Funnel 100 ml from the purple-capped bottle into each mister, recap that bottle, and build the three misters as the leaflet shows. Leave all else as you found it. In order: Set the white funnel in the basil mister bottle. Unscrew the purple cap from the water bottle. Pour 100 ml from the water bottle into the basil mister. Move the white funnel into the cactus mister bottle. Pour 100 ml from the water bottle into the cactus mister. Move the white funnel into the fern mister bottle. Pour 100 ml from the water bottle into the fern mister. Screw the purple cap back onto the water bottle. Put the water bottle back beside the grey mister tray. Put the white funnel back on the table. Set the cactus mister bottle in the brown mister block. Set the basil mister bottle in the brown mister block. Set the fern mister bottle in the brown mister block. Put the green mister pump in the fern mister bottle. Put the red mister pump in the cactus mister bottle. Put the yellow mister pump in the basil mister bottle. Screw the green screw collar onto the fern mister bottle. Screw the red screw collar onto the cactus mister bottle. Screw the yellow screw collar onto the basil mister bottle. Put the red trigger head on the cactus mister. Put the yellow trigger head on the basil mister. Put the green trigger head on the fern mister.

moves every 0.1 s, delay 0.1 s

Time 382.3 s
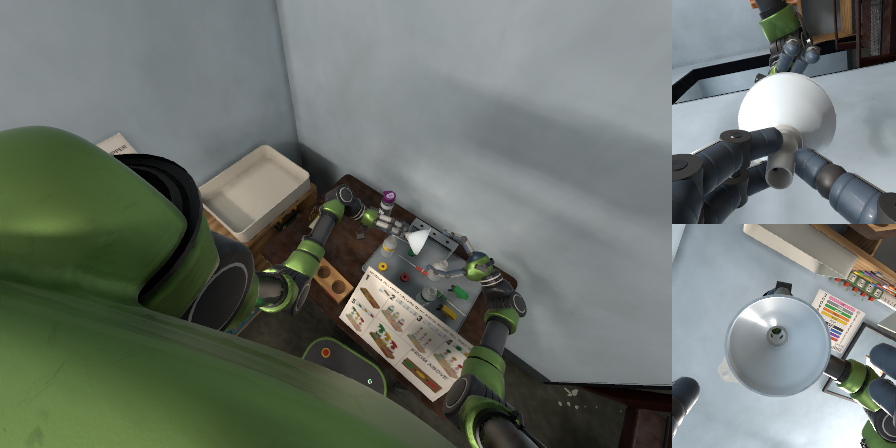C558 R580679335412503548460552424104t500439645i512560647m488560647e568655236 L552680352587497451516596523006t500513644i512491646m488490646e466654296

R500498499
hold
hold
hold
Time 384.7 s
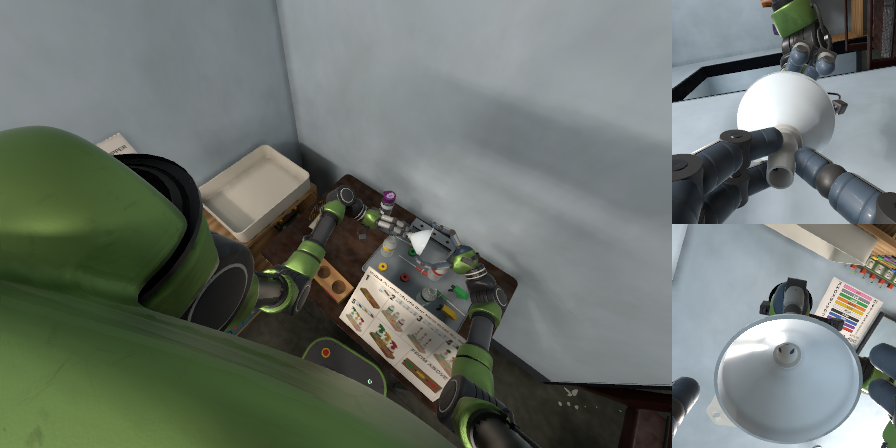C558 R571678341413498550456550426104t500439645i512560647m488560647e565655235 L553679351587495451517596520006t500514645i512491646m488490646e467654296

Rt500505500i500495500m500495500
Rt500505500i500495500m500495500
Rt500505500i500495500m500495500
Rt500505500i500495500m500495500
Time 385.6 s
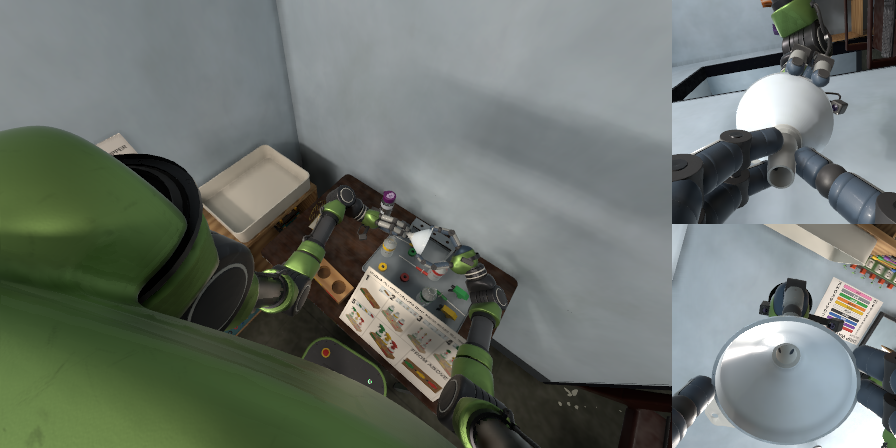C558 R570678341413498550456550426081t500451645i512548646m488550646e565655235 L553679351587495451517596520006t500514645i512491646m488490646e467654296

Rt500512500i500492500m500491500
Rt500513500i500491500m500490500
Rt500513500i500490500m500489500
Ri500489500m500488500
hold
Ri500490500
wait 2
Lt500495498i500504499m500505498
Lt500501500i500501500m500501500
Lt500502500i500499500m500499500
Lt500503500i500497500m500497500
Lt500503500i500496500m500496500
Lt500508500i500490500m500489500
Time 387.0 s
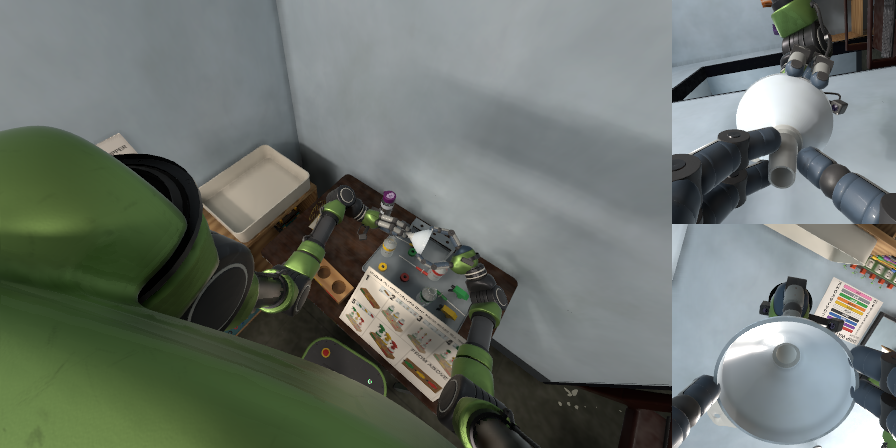C558 R571678341413498550456550426079t500452645i512547647m488548646e565655235 L553679351587495451517596520012t500517645i512488646m488488647e467654296

Lt500513500i500484500m500484500
Lt500510500
hold
hold
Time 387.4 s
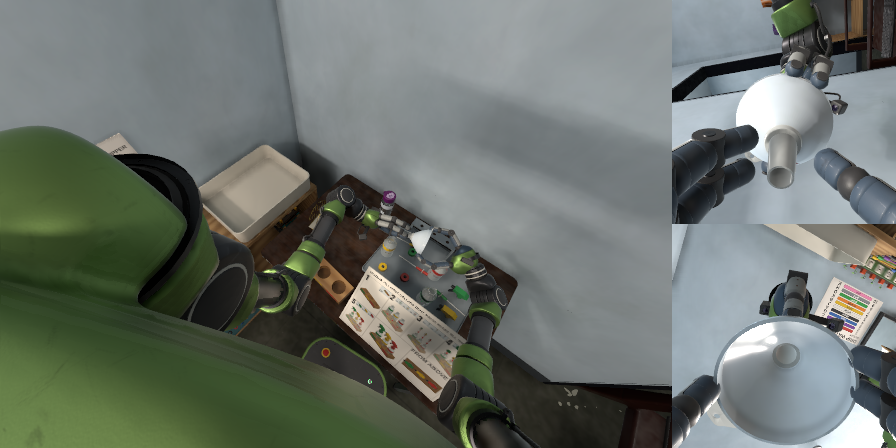C558 R570678341413498550456550426079t500452645i512547647m488548646e565655235 L553679351587495451517596520037t500528645i512475646m488474647e467654296

Lm500499500
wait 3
L490500504
L481500509
L473501514
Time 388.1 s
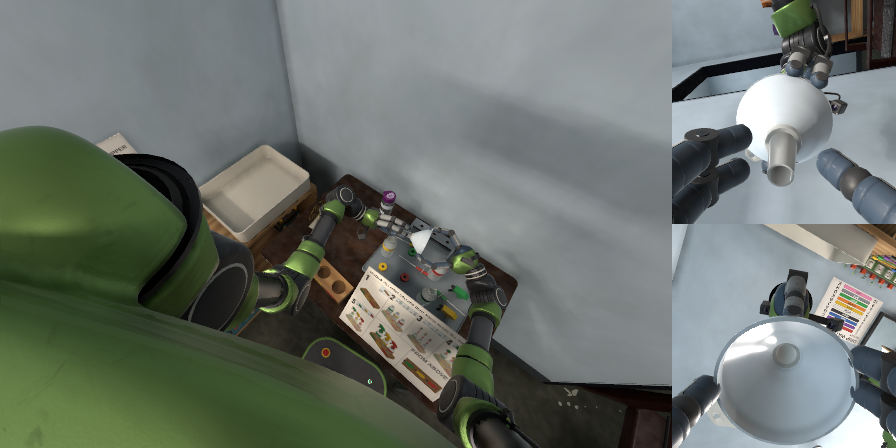C558 R570678341413498550456550426079t500452645i512547647m488548646e565655235 L552679351587495451517596520040t500529645i512472646m488472647e466654296

L471501515
L478501511
L487500506
hold
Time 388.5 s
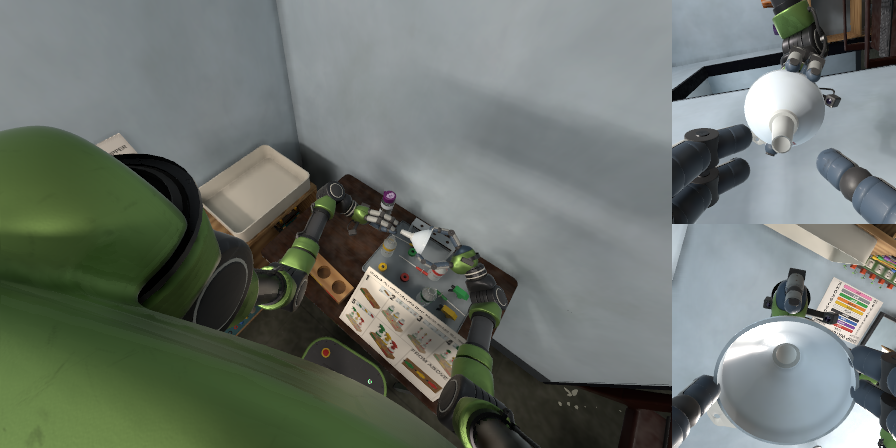C558 R571678341413498550456550426079t500452645i512547647m488548646e565655235 L544679356587495451517596520040t500529645i512472646m488472647e465654298

hold
hold
R499499501499499497500 L494500502
R499499503499497492500 L488500506
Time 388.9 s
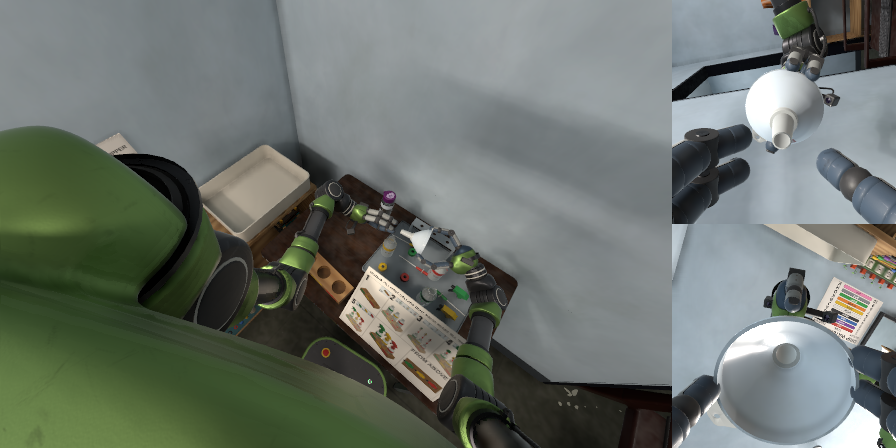C558 R570678341413498549457550425079t500452645i512547647m488548646e565655235 L543679356587495451517596520040t500529645i512472646m488472647e465653299

R504493505500495484500 L477500513497496502500
R510487507502494476500 L466500518493492504500
R513486513503494472500 L453498519486483509500
R511491521503495471500 L444495516479475514500
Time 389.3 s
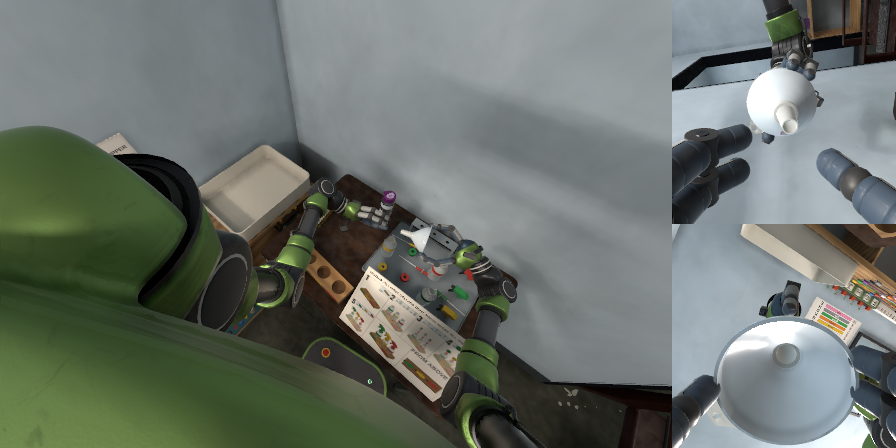C558 R572677343412513545469557424079t500452645i512547647m488548646e566654237 L536679361589495455514598517040t500529645i512472646m488472647e463653299

R500503536502495470500 L441492511474467517500
R486516548500494468500 L443490508472463517500
R471528557497492466500 L447490506472461516500
R461535561495491464500 L450490507472460516500
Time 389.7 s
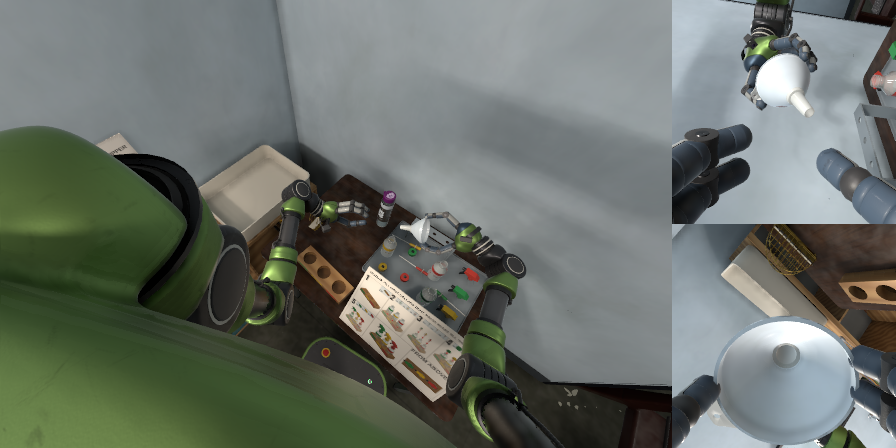C558 R570681357419545539498564423079t500452645i512547647m488548646e571650249 L517677366600506494493599487040t500529645i512472646m488472647e457657285

R452539558492488461500 L452490508473458515500
R447539553490486458500 L452490509475457514500
R446534542488484455500 L452490509477456512500
R449527530487482454500 L451490509478455511500
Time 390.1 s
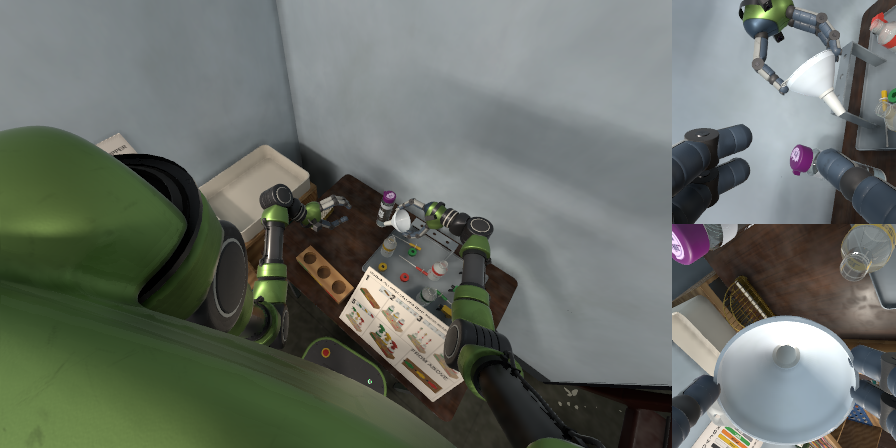C558 R555694374442578522535549420079t500452645i512547647m488548646e568642266 L501675370590526534491589456040t500529645i512472646m488472647e456658273

R454518519488481454500 L449490509480453509500
R461512511489482455500 L448489508481452508500
R471507507491485462500 L447488507483452507500
R480504506494489471500 L447486506485451506500
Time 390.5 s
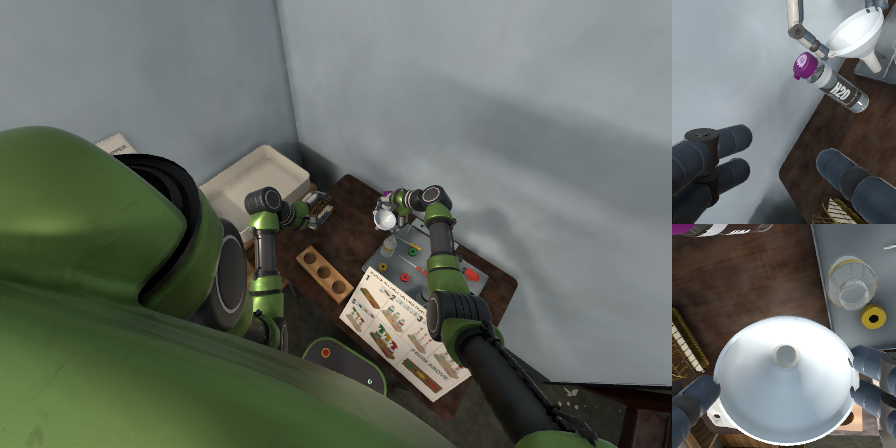C558 R543700379482598503566514427079t500452645i512547647m488548646e558635279 L485672374561544566511578438040t500529645i512472646m488472647e457657265

R489502504497493482500 L446484505487450504500
L446483503488450503500
L445481500490449501500
L444480498492449500500
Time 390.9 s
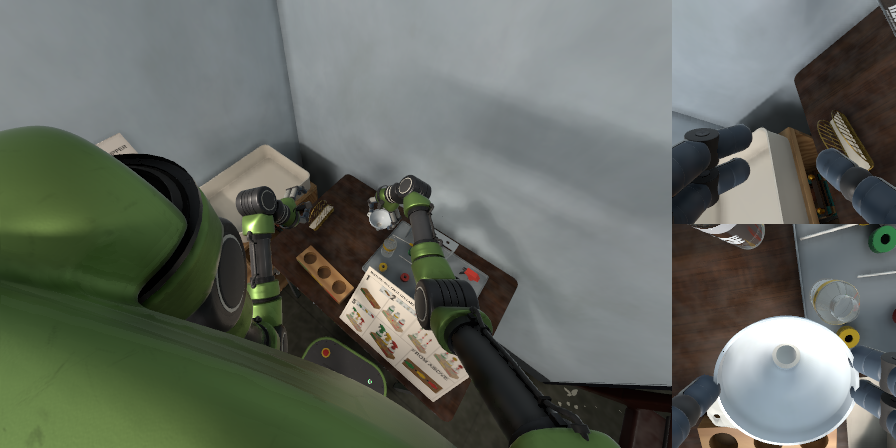C558 R541701380498600500572501430079t500452645i512547647m488548646e554632282 L467668376518557580541570442040t500529645i512472646m488472647e458657262

L441478496494449499500
L439477494496451498500
L445479493497461497500
L456483493499472498500
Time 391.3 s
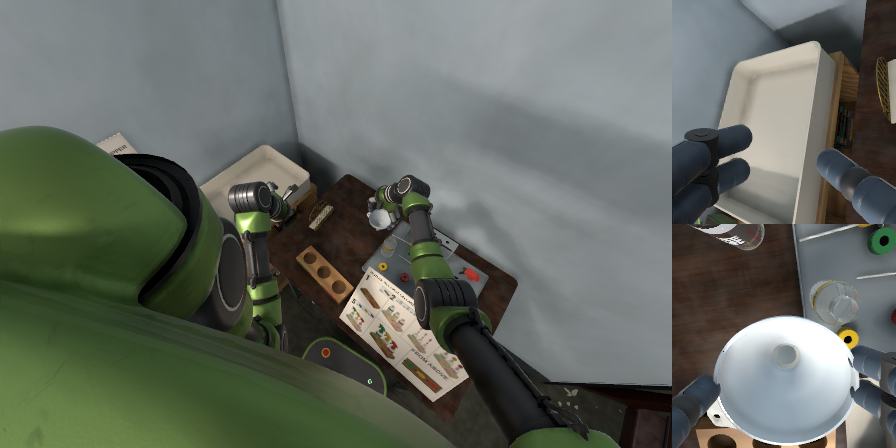C558 R541701380498600500572501431079t500452645i512547647m488548646e553632282 L449662375481561577565566463040t500529645i512472646m488472647e458657263

L471490494499484499500
hold
hold
hold
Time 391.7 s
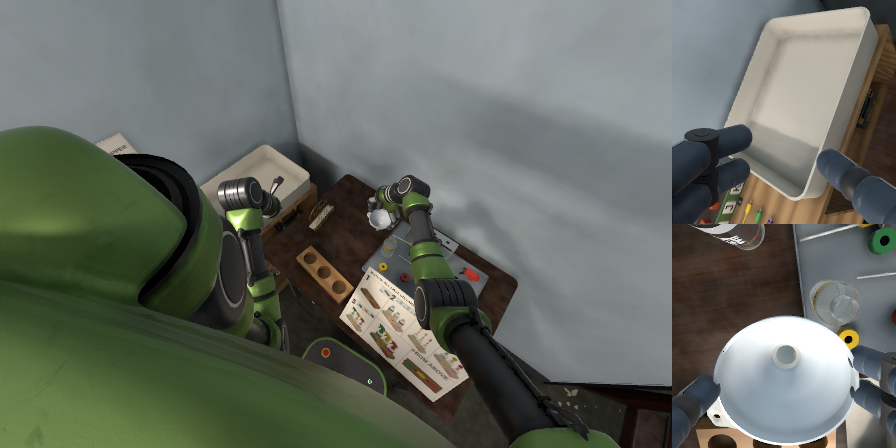C558 R541701380498600500572501431079t500452645i512547647m488548646e554632282 L440659373468563571572565475040t500529645i512472646m488472647e458657265

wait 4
R501499498
hold
hold
R506500496
R511501493
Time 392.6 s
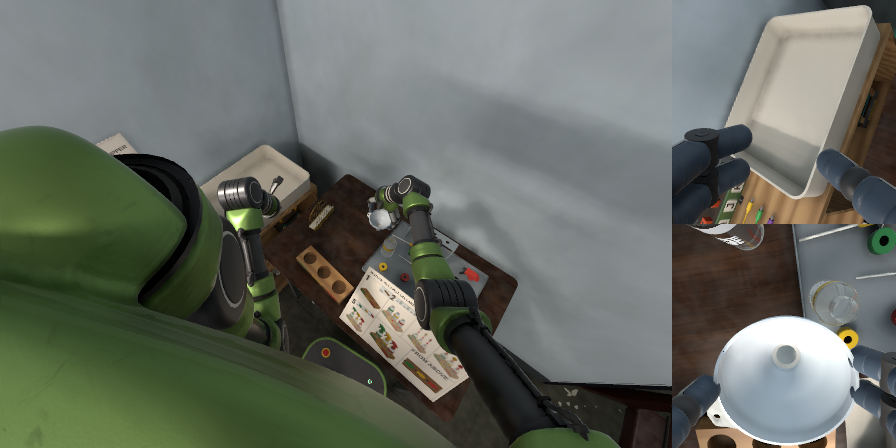C558 R541701380498600500572501431079t500452645i512547647m488548646e554632282 L439659373468563571572565475040t500529645i512472646m488472647e458657265

R519503489499500501500
R526504486
R532505483
R533506482
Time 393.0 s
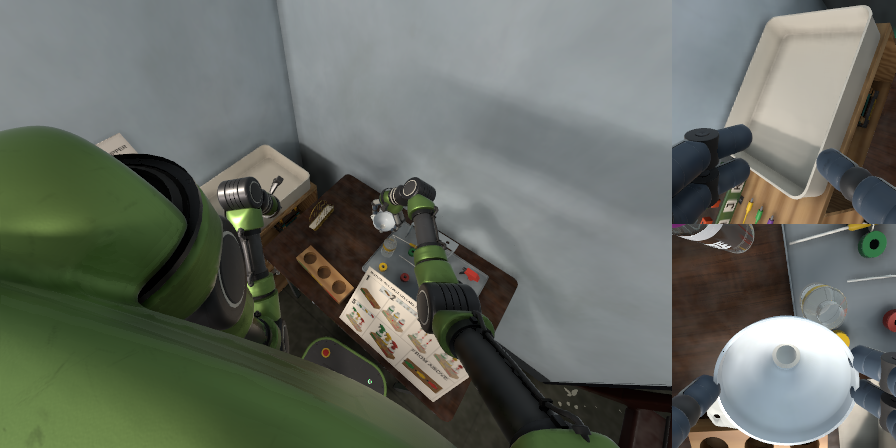C558 R546702378497600499572501431079t500452645i512547647m488548646e556634280 L439659373468563571572565475040t500529645i512472646m488472647e458657265

R529506484
R522507487
R514510491499500500500
R507512495
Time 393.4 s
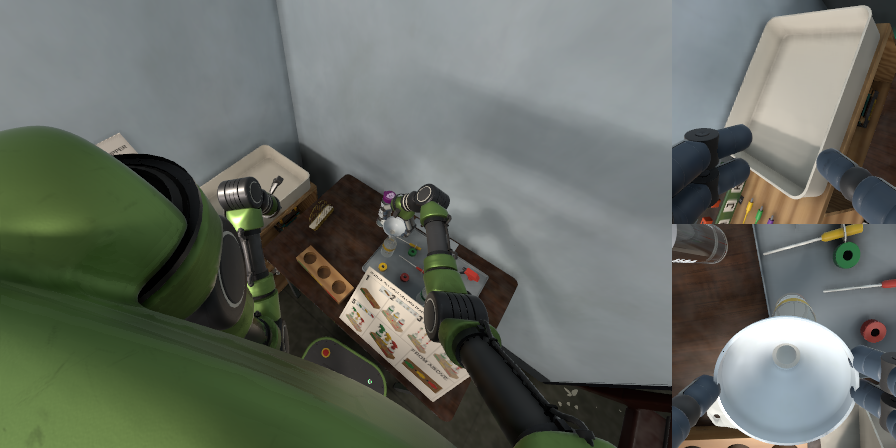C558 R555704373497600499572501431079t500452645i512547647m488548646e559637276 L439659373468562571572565475040t500529645i512472646m488472647e458657265

R503515498 L500499499
R501517499
R501519499
R501519499
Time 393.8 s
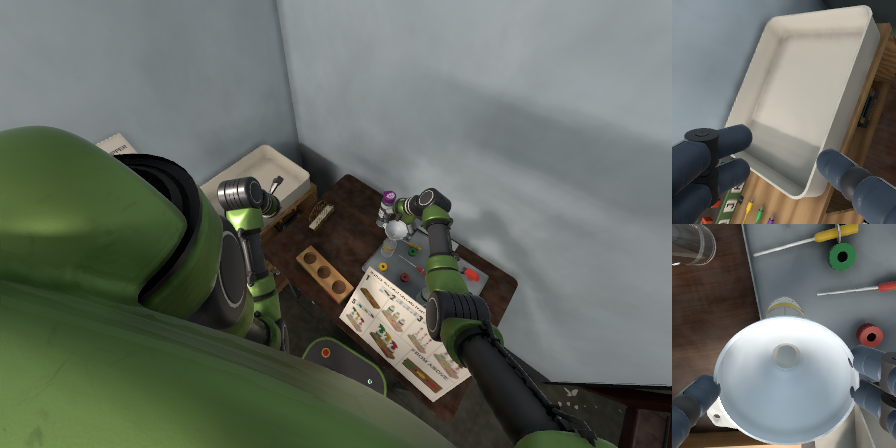C558 R557709372497600498572501431079t500452645i512547647m488548646e560636277 L439659373468563571572565475040t500529645i512472646m488472647e458657265

R500517498
R500513498
hold
hold
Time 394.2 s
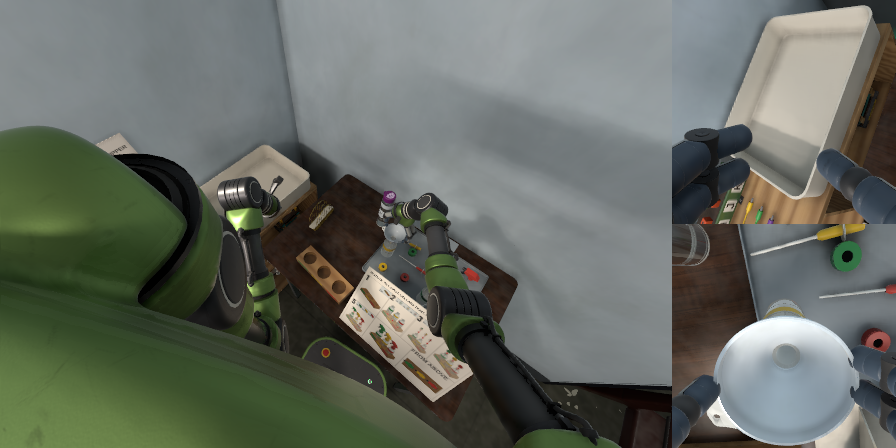C558 R557715372497600498572501430079t500452645i512547647m488548646e560634279 L439659373468563571572565475040t500529645i512472646m488472647e458657265

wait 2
Rt500509500i500493500m500492500
Rt500503500i500498500m500497500
Rt500499500i500501500m500501500
Rt500498500i500502500m500502500
Rt500497500i500503500m500503500
